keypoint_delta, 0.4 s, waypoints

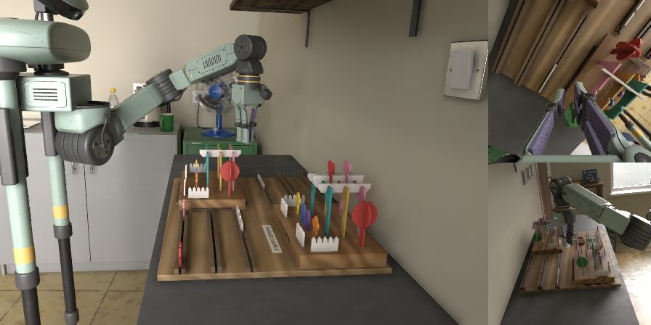R 15 212 1130, 0 100 -1, -76 -1 -65, 16. Base. Camera 386, 1 25 97, 100 -3 0

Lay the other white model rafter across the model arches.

R540530540508500485492500515 B500500500
